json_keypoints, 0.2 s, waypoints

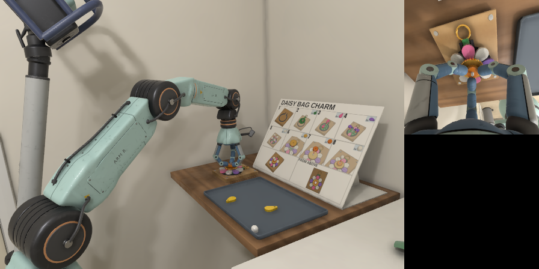R 573 245 40, 0 0 -100, -73 -69 0, 20, tips 0 -17 132, 16 12 133, -15 9 132. Base. Camera 27 -596 390, 45 87 -22, 88 -47 -7
{"arm": {"points": [572.3, 245.6, 160.4, 587.2, 259.0, 40.4, 558.2, 231.7, 40.4], "thumb": [0.0, -16.8, 132.2], "index": [15.8, 11.9, 132.6], "middle": [-14.7, 8.8, 132.2]}, "base": [0.0, 0.0, 0.000]}

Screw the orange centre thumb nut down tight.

{"arm": {"points": [572.3, 246.9, 157.4, 587.5, 264.3, 37.4, 559.5, 227.5, 37.4], "thumb": [0.0, -21.0, 132.3], "index": [18.0, 13.5, 132.6], "middle": [-17.4, 9.4, 132.2]}, "base": [-0.1, 0.1, 0.000]}
